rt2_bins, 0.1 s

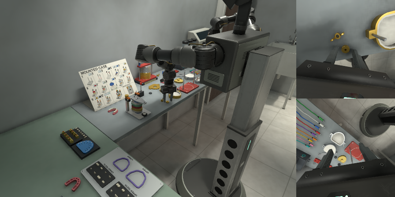R 435 -368 251, 0 0 -100, -85 53 0, 81. L 414 136 26, 0 0 -100, -35 -94 0, 45. Base. Camera -458 1040 755, 67 -55 -50, -63 -78 0

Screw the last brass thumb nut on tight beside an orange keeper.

0 128 128 128 128 128 128 67 128 128 126 128 128 128 150 128 128 128
